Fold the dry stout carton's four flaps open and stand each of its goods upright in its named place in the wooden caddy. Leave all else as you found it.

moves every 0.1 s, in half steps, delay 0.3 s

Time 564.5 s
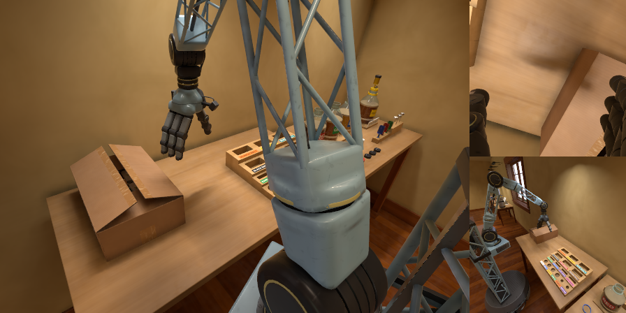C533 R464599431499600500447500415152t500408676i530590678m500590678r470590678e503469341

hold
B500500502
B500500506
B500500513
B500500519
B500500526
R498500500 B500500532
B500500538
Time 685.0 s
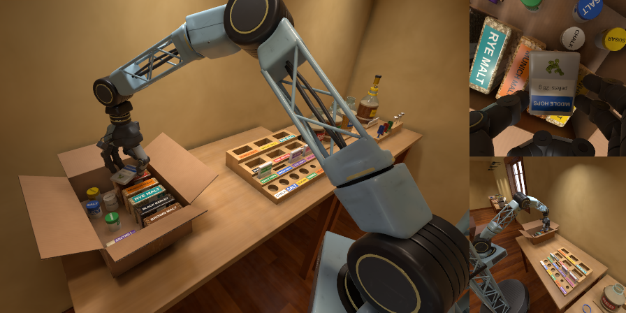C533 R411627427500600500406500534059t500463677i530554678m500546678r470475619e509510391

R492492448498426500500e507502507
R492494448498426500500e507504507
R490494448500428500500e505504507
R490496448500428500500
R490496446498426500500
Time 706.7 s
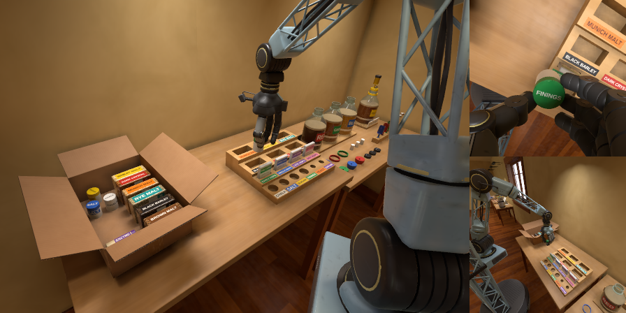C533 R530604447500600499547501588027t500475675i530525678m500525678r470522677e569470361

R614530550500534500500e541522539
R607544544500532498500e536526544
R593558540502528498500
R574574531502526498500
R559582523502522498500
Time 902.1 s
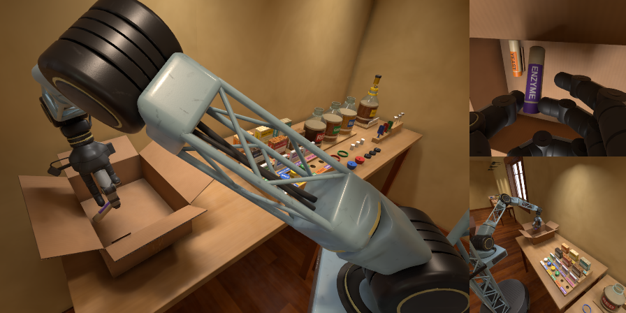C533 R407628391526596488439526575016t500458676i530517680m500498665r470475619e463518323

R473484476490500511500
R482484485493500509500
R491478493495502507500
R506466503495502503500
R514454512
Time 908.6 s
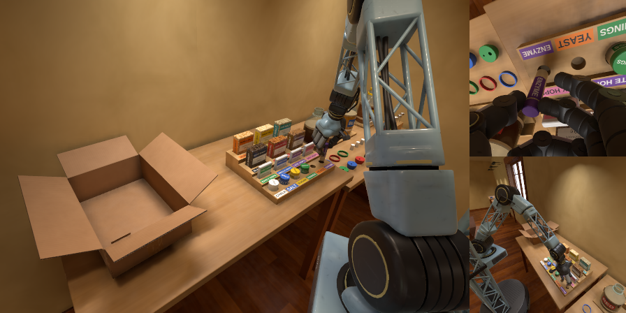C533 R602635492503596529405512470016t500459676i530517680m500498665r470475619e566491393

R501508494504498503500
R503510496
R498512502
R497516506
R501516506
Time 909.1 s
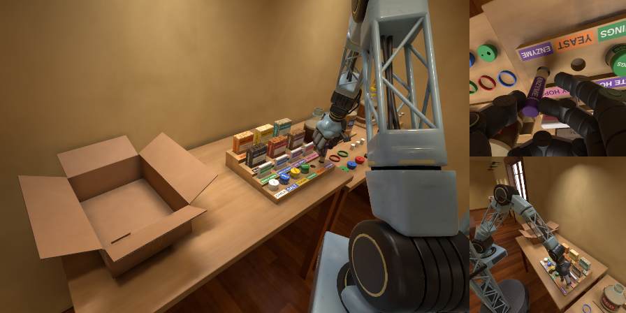C533 R602636491501595530405511469016t500459676i530517680m500498665r470475619e568491393

R502514502
R500510498
hold
hold
hold
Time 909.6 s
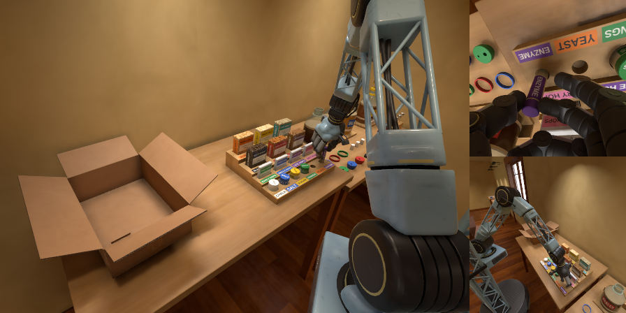C533 R602640492501595530405511469016t500459676i530517680m500498665r470475619e570493395

R498510498
R498518498
R500514498
hold
hold
hold
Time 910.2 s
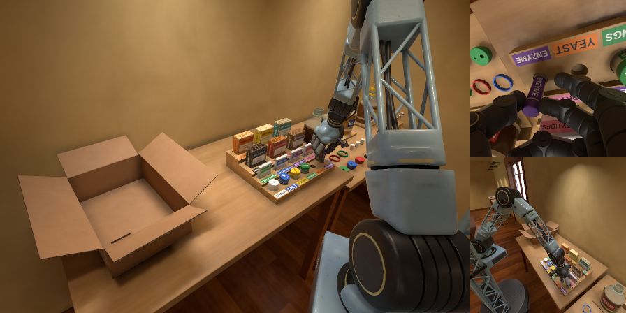C533 R602642492501595530406511469016t500459676i530517680m500498665r470475619e570494396

Rt500489500i500492497m500496500
Rt500486501
Rt500486500i500493497
Rt500487500m500498500
Rt500495499m500499500
Rt500499499m500501500
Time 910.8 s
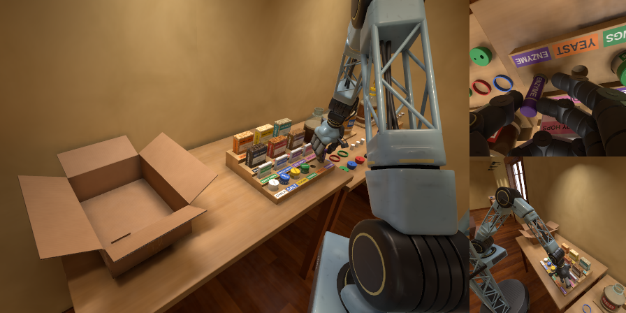C533 R602642492501595530406511469020t500452677i530512678m500495665r470475619e571494396

Rt500502500m500501500
Rt500502500
Rt500502500
hold
hold
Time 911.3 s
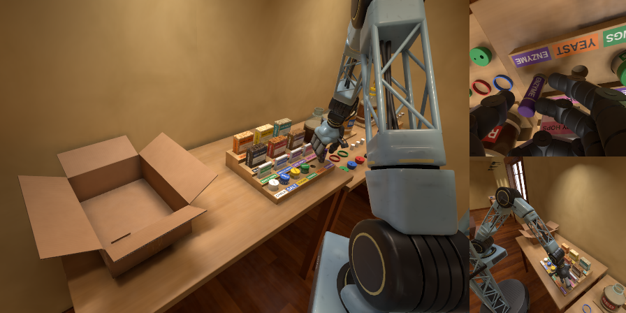C533 R602642492501595530406511469028t500443676i530509677m500494665r470475619e571494396

R498478500500502500500e481492491
R494454497498504500500
R478428487496506499500
R461414476492508499500
R433416460488512498500e449452438
R409430446486516500500e468450432
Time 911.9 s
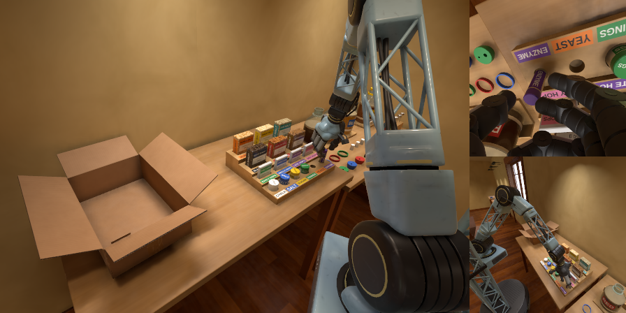C533 R601636491502596529405511471026t500445676i530509677m500494665r470475619e567492394

R398448436484520500500e465458436
R393464431482520499500
R385478432482518501500
R385484430482518501500
R387486430482518501500
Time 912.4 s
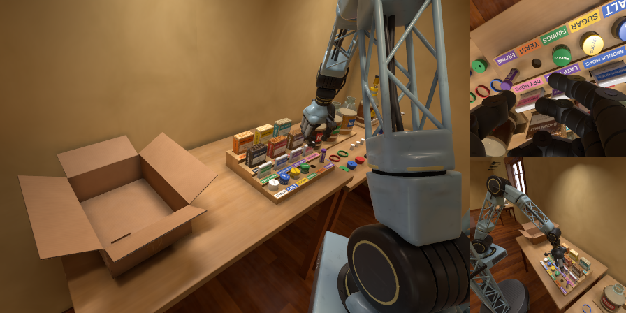C533 R578617476505598517402508485026t500445676i530509677m500494665r470475619e553479375

R387488428482520501500
R386488428482520501500
R385488430484518502500
R386488428483518504500
R387488428481518503500
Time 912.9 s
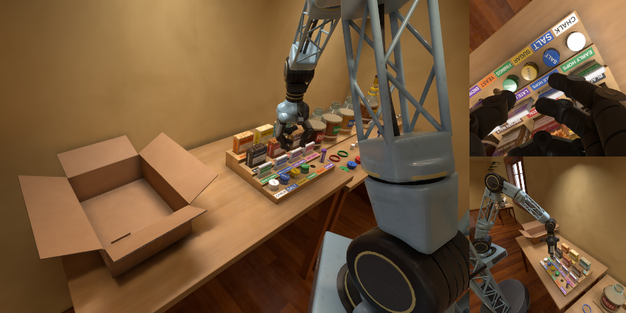C533 R551614459506600503400506499026t500445676i530509677m500494665r470475619e543475366

R387488428482518501500
R385488430482518501500e465502476
R386488428483520504500e465502478
R387488430483520504500e470502481
R387488430483518504500
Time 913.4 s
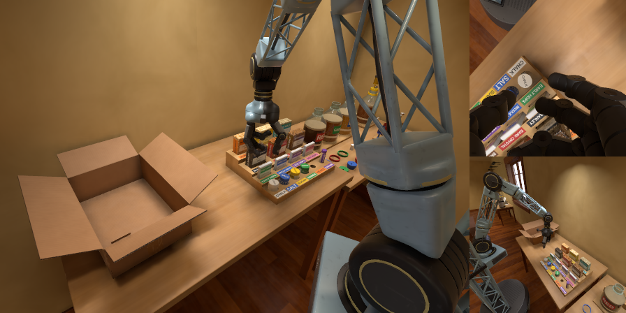C533 R521610439504599488401506515026t500445676i530509677m500494665r470475619e535473357

R385488430481518503500
R386488428481518503500
R387488428484518502500
R387488430484520502500
R386490428483520504500
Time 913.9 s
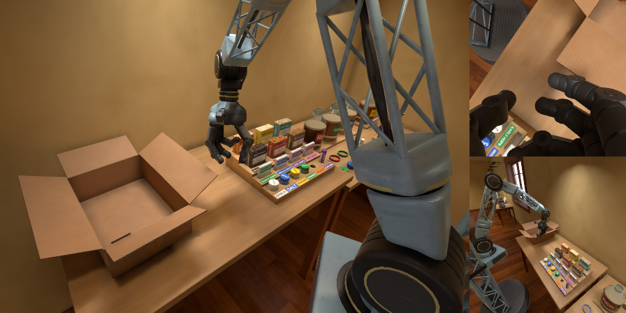C533 R491607420499596473405507531026t500445676i530509677m500494665r470475619e527474352

R387490430483520504500
R387490430483518504500
R387494428483518504500e463516490
R387502428483520504500e459518492
R391520431483520504500e455524501
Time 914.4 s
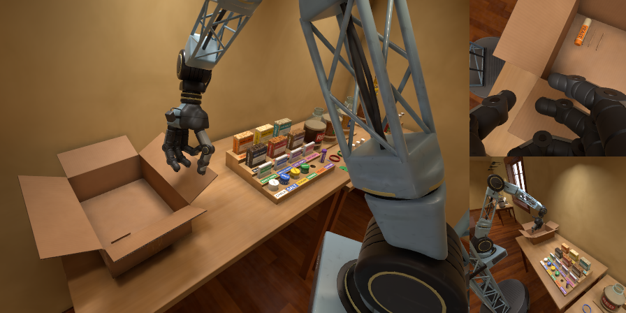C533 R461604401492591460412512546026t500445676i530509677m500494665r470475619e520476348

R398542436483520506500e450530511
R415576447483518506500
R434602458487516504500
R458622473491514505500
R476628486493512505500
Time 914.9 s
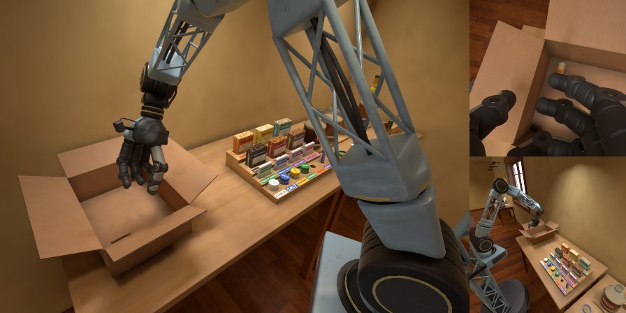C533 R433609383483584449420518557026t500445676i530509677m500494665r470475619e508481347

R493622495495508505500e453562543
R500610500
R502582500500504502500
R502554500500504502500
R502526500
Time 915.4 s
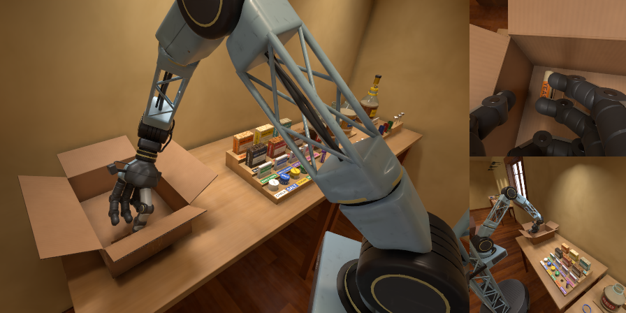C533 R424642377476580445425521563026t500445676i530509677m500494665r470475619e491500359

hold
Rt500501500
hold
Rt500508500
Rt500514499
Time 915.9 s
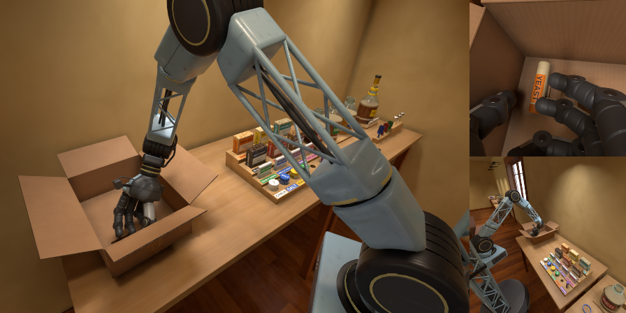C533 R425650377474579445426520564026t500445676i530509677m500494665r470475619e489504362

Rt500513499
Rt500511500
Rt500509500
Rt500507500
hold
Rt500502500
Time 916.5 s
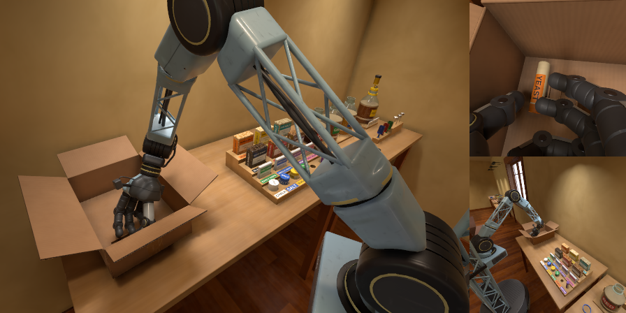C533 R425650377474579445426520564011t500460676i530509677m500494665r470475619e489503362

hold
hold
R501512496
R502522490
R502526490500498500500
R501524492
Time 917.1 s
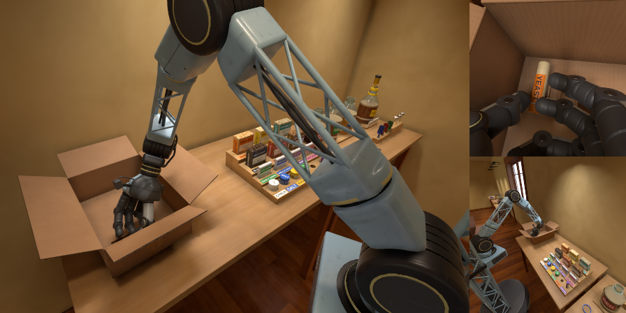C533 R425650377474579445426520564006t500465676i530509677m500494665r470475619e489504362

R500522498
R500516500
R504510501t500501500
R508508503t500503500m500502502
R515508510t500504500m500501502
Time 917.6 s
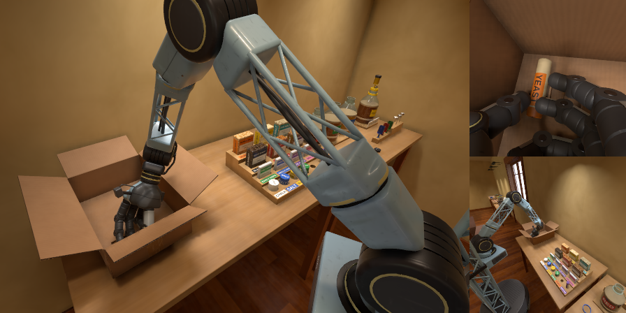C533 R425656375474579445425520563006t500465676i530509677m500494665r470475619e487507364

R522508515t500505500
R524508518t500506500
R524506518t500507500m500500502
R516498513
R507490507
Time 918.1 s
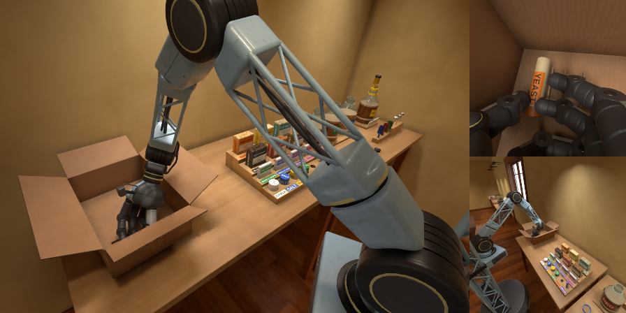C533 R427656378474579445426520564006t500465676i530509677m500494664r470475619e488507366

R499486508t500499499
R496486514t500495498m500499499
R496490512t500495499m500500499
Rt500498500
hold
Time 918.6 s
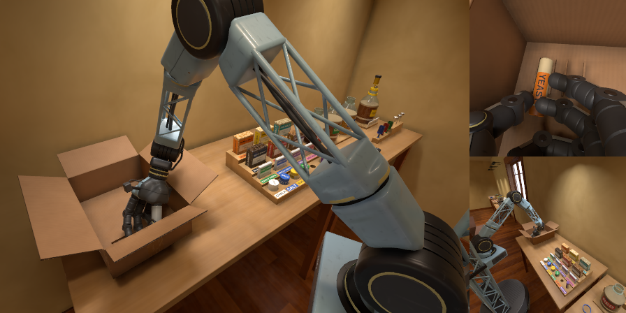C533 R429654380474579445426520564002t500469676i530509677m500494666r470475619e490505366

hold
Rt500488501
Rt500487501
Rt500488501
Rt500489500
Rt500491499
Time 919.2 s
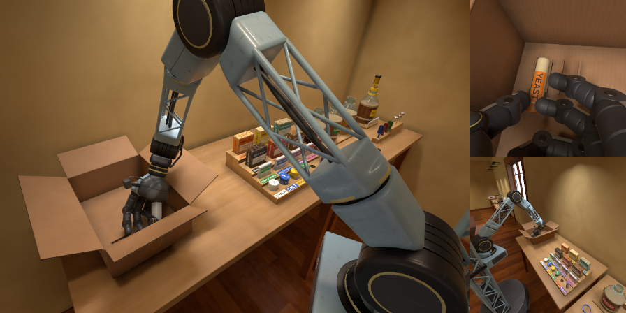C533 R429653382474579445425520564011t500460676i530509677m500494665r470475619e490505366

hold
hold
hold
hold
R498512502
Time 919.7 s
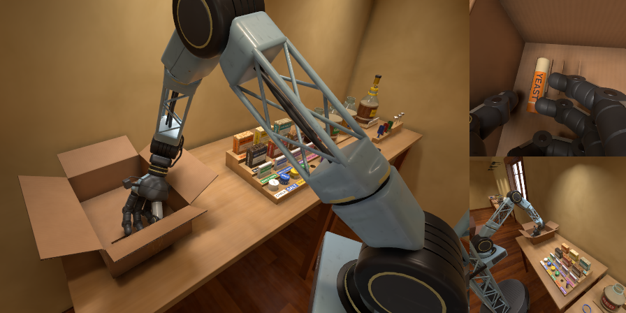C533 R429653382474579445425520564024t500447676i530509677m500494665r470475619e490505366

R496522501e485516504
R498528502
R498524500
R500524500
R500520500
R500512500
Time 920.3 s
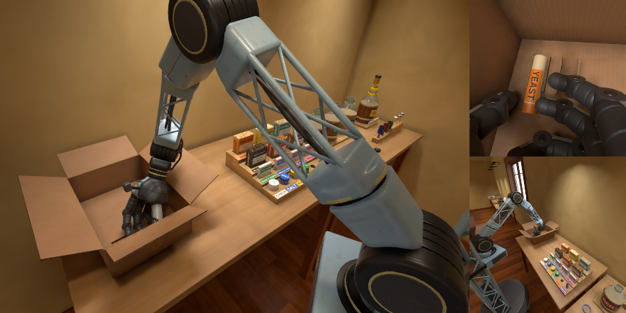C533 R428657382475579445425520563026t500445676i530509677m500494665r470475619e488508367

Ri500501501
hold
hold
R502500498
R502494498
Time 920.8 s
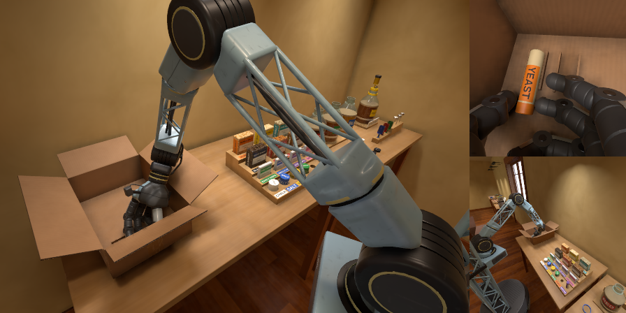C533 R428660382474579445425520564026t500445676i530505675m500494665r470475619e487510369

hold
hold
hold
Rt500511500m500497497
Rt500512500
Rt500511500
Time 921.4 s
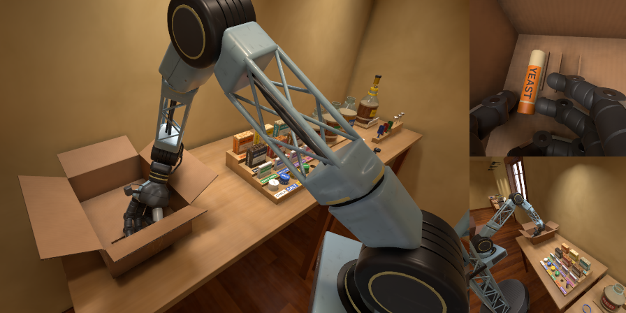C533 R428660382474579445425520564026t500445676i530507676m500494665r470475619e487510368

Rt500511500m500498497
Rt500512499m500496497
R500500502t500513498m500494495
Rt500513498
Rt500513498m500494495
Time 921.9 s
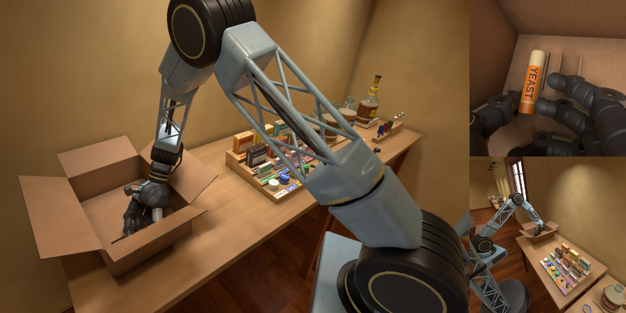C533 R428659382474579445425520564017t500453676i530508676m500494664r470475619e487510368

Rt500513498
hold
hold
hold
R496482499502500498500
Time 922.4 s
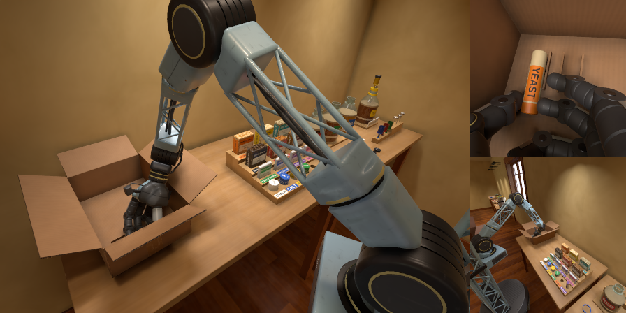C533 R428659382474579445425520564017t500457676i530508676m500497664r470475619e487510368

R490460502505500495500
R476446509512500486500
R463444515518500476500
R451442517523498471500
R449440518525498467500e458498415
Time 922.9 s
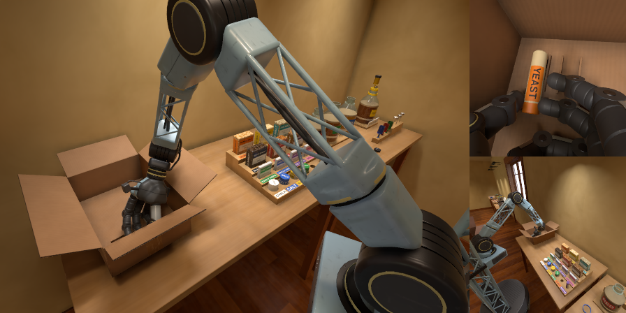C533 R427655382476581446426520564017t500458676i530508676m500498665r470475619e488507366

R449438518525498467500e456508418
R449440517525498469500
R451442517525500469500
R453446515523500471500
R457458504515498478500
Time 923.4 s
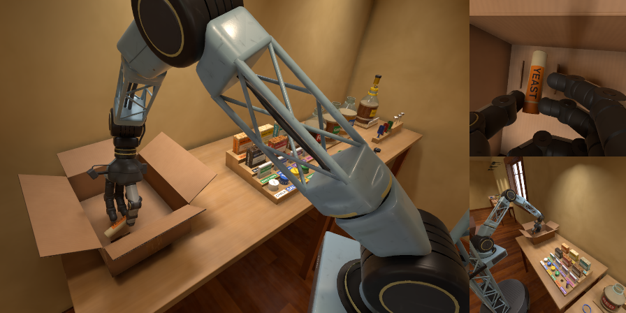C533 R415638388500594465432526568017t500458676i530508676m500498665r470475619e478505343

R461472490510498487500
R463478478
R466480473
R468482473
R473484476
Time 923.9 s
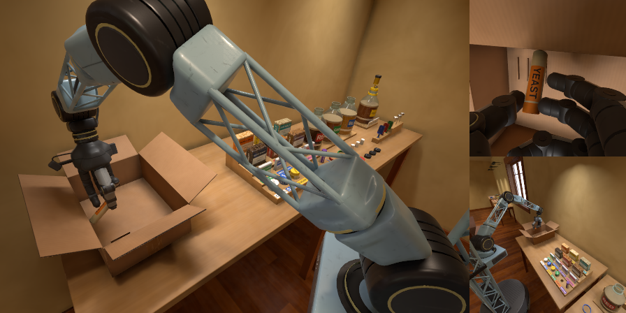C533 R405628389518596478436528572017t500458676i530508676m500498665r470475619e471510335

R480482483
R489478490
R503466505
R514454512
R516450515e514480498
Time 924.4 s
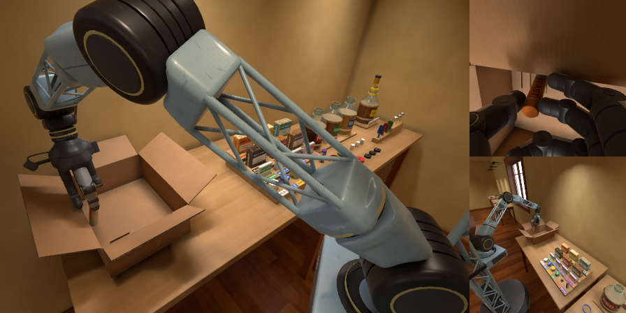C533 R397622382518596479436528572016t500459676i530508676m500498665r470475619e470511332

R513456510
R506476503
R502492502
hold
hold
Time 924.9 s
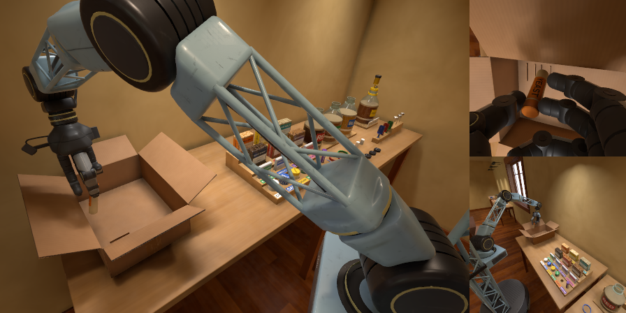C533 R400612385518596479436527572016t500459676i530508676m500498665r470475619e473507332

R502478500
R504452503500498498500
R515422506500492500500
R530406515502488500500
R560406529502482500500
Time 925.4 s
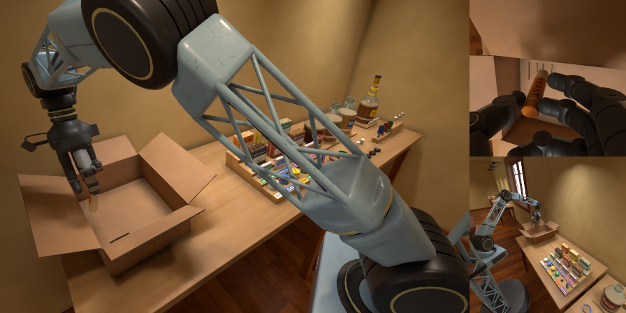C533 R400609385518596479436528572016t500459676i530508676m500498665r470475619e474506332

R586424543504476501500
R607454553504474501500
R617480556504474501500e563446495
R621504559504472501500
R621514559504472501500
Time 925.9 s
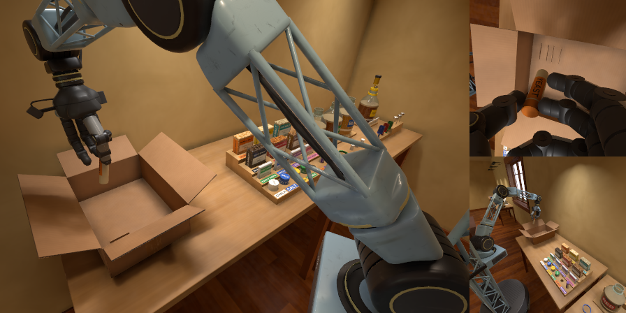C533 R412588391520597484427526563016t500459676i530508676m500498665r470475619e485494331

R620518561504474501500
R620520561504474501500
R619520558506472501500
R621520559506472501500
R623520559504474501500
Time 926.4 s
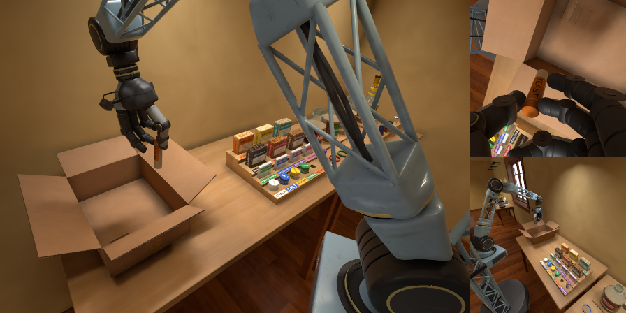C533 R443588407521598492413522544016t500459676i530508676m500498665r470475619e502481332

R621520559504474503500
R619520558506474503500e547480509
R619518556506474501500
R619520556506474501500
R621520559504474503500
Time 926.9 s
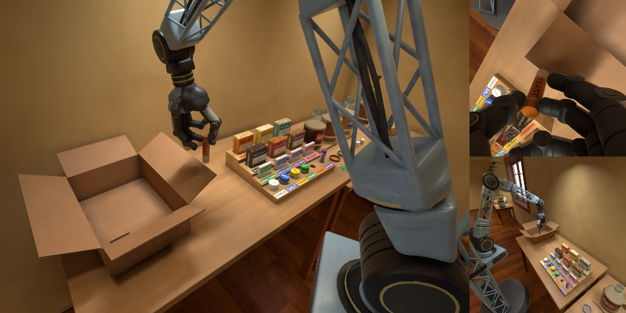C533 R478594425519598502404518520016t500459676i530508676m500498665r470475619e520472336

R621518559504474503500
R619518558506474501500
R619520558506474501500
R619520558506474503500
R617518558506474503500
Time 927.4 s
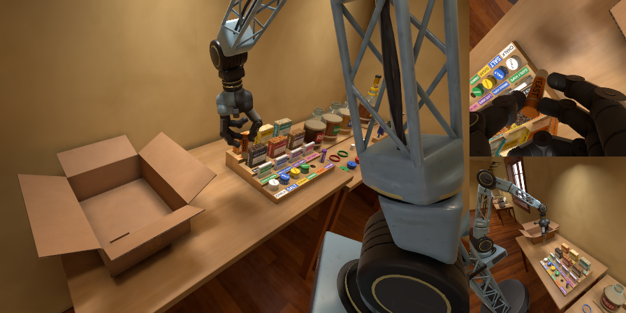C533 R510599441515598510401515497016t500459676i530508676m500498665r470475619e532469342

R611516553506476501500e527504532
R604516550504478501500e521508536
R598518547504478501500e526508540
R596516547504478503500e534508542
R590516544504480503500e538510540
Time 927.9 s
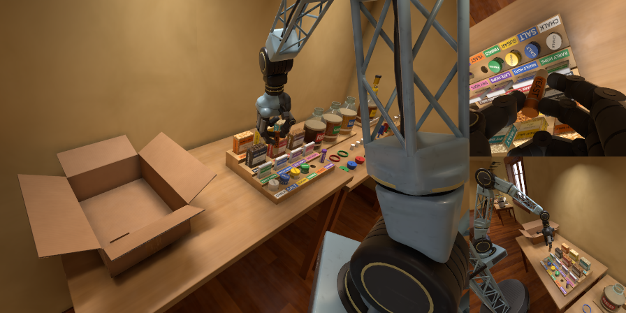C533 R538604455510598517404514476016t500459676i530508676m500498665r470475619e540469350

R586516543504482501500
R584522543504482501500
R583528541504480503500
R583536539506480503500
R579548538506482503500
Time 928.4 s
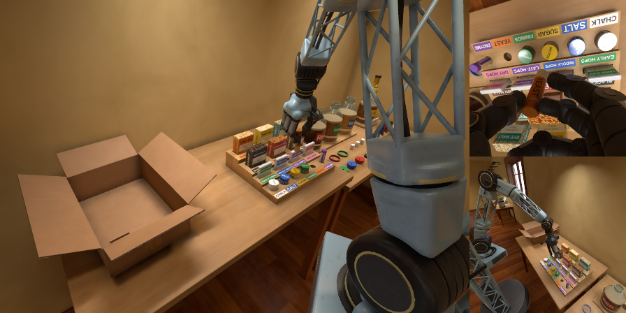C533 R565609469505598521411514457016t500459676i530508676m500498665r470475619e551473364

R572560533504482503500
R556574529504484501500
R540580518502488500500
R519568507502492502500
R506548503e535518525
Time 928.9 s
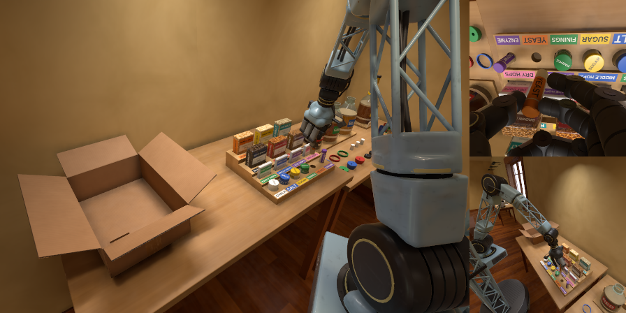C533 R584620478499597524418513444016t500459676i530508676m500498665r470475619e563478376

R500524498e521508511
Re508502503
R498500500
hold
R500500498502500500500
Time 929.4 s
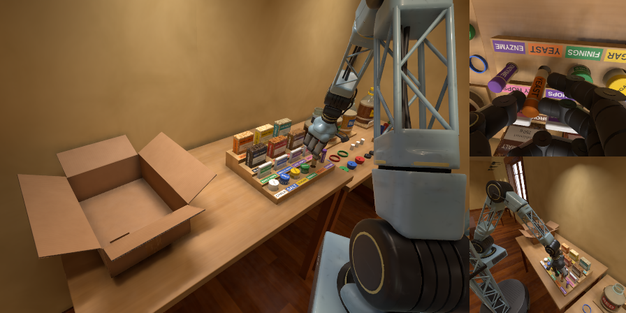C533 R590635481497597525422513439016t500459676i530508676m500498665r470475619e572485386

R503504494510498503500
R506508489515498506500
R507510493511498506500
R500510500
R495514505
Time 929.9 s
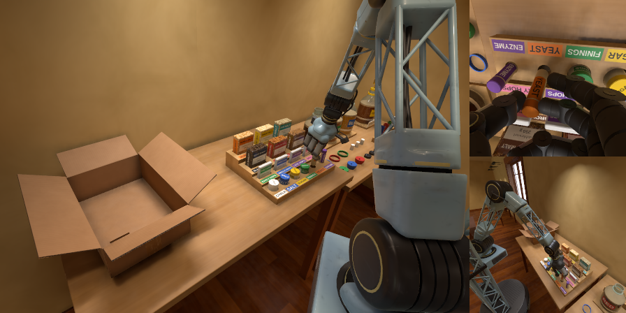C533 R590636481496596528422514439016t500459676i530508676m500498665r470475619e574485385

R497516506
R500514502e517508507
R500510500502500500500
hold
hold
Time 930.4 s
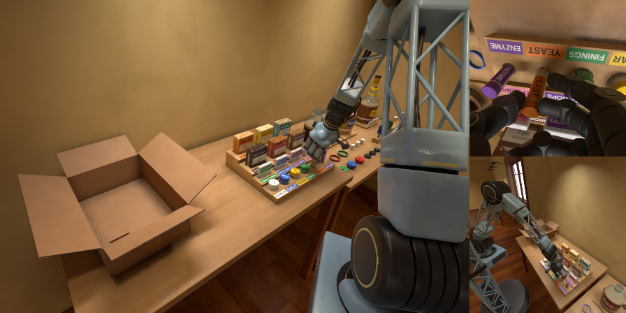C533 R590639481493594532422515439016t500459676i530508676m500498665r470475619e582486386

hold
hold
R500510498
R501518496
R502514498e513506506
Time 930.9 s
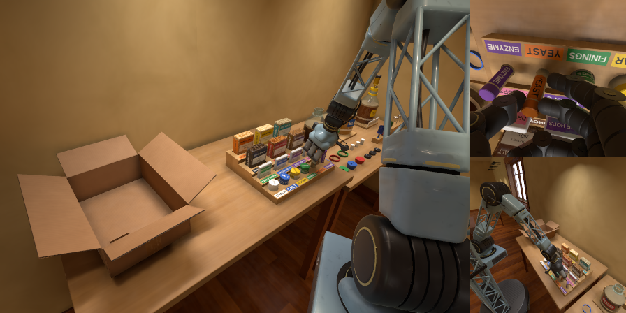C533 R590640481493594533422516439016t500459676i530508676m500498665r470475619e583486386

Re510502502
hold
R498500500
hold
hold
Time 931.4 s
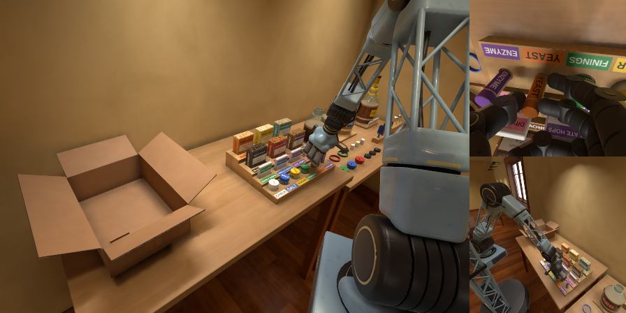C533 R590643480493594533422516439016t500459676i530508676m500498664r470475619e585487387

Rt500487500m500496500
Rt500486501
Rt500486500
Rt500488499m500498500
Rt500496499m500499501
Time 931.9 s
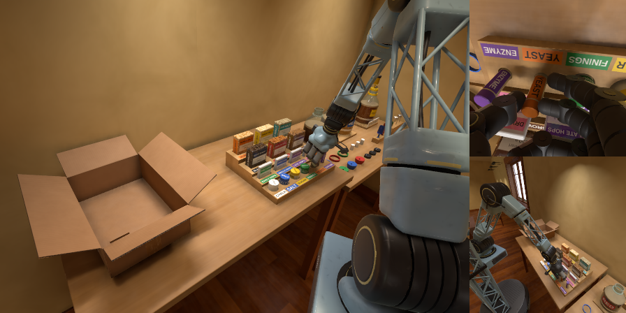C533 R590643480493594533422516439019t500454676i530508676m500496664r470475619e585487387

Rt500500499m500500501
Rt500502500
Rt500502500
hold
hold
R500480500e502490488
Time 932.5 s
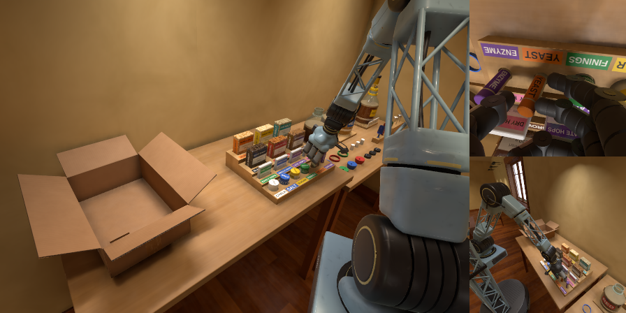C533 R590643480493594533422516439027t500444676i530508676m500494665r470475619e585487387

R500458500e502480474
R500450498e505478468
R500458500e506482473
R500476502e504490484
Rt500501500e503498494
hold
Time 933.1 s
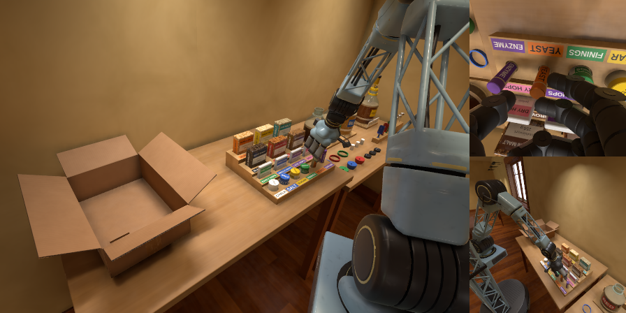C533 R590634480493594533422516439026t500444676i530508676m500494665r470475619e586483381

hold
R500498500
hold
hold
hold
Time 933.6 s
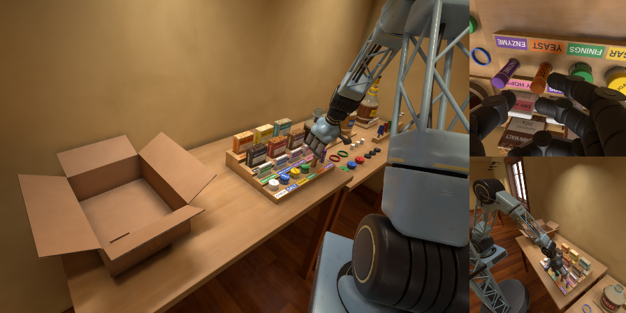C533 R590633480493594533422516439026t500445676i530508676m500494665r470475619e586483380

hold
hold
hold
hold
hold
